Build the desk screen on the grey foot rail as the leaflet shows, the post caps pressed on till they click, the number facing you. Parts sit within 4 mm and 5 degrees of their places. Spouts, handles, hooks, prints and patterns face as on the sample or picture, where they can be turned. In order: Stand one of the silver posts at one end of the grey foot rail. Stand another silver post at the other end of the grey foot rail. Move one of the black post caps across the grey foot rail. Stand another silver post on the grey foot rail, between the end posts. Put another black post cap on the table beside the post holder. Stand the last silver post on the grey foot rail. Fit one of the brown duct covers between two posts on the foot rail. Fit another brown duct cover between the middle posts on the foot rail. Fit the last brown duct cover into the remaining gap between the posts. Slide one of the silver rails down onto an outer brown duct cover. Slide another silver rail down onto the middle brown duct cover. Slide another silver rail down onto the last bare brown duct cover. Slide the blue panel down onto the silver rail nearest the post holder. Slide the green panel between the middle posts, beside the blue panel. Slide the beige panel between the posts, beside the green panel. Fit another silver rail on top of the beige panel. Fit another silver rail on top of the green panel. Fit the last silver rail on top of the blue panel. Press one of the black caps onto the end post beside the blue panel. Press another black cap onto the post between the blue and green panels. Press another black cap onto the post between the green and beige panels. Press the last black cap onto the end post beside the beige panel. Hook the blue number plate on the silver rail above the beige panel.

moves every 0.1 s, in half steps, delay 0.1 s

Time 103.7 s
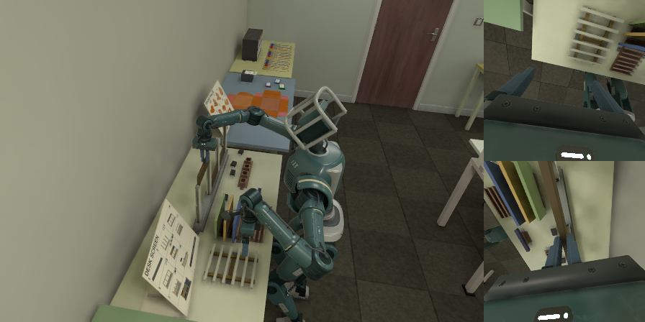C535 R465748600499600500401499516011e524704644 L517746469500600500515500599110e572724430

hold
R500522500
R500546500
R501570502
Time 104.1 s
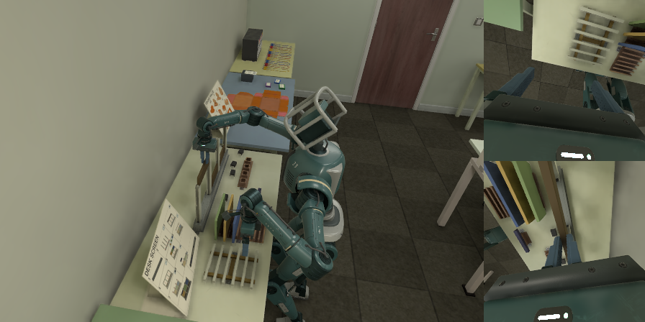C535 R465751600499600500401499516011e524705645 L517746469500600500515500599110e572724430

R500582500
R500588500e498536510
R498590501e499536507
R500590500
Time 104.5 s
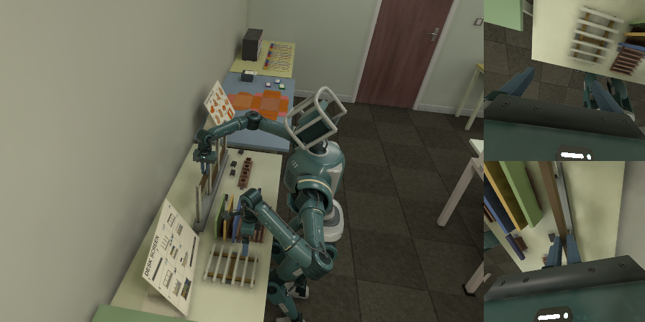C535 R464769600499600500401499516011e523713647 L517746469500600500515500599110e572724430

R500588500
R500588500
R500586500
R500582500
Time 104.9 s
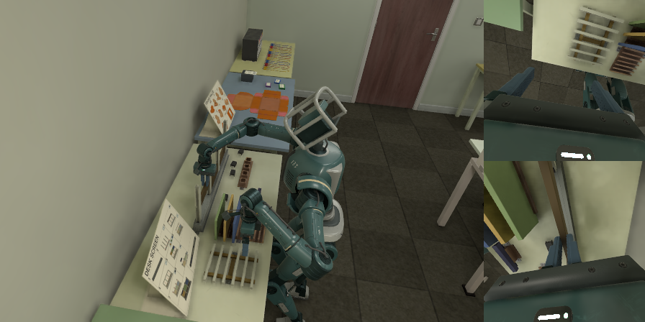C535 R464789600500600500401500516011e522722647 L517746469500600500515500599110e572724431

R498572501
R498554501
R500536500498500501500
R500518500
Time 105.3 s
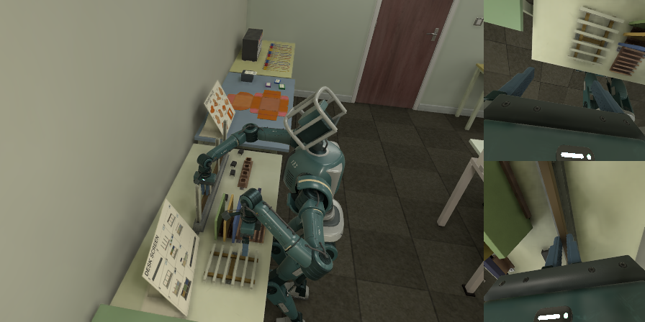C535 R464803600499600500401499516011e522731645 L517746469500600500515500599110e572724431

R500504500
hold
hold
R500500500500500500514
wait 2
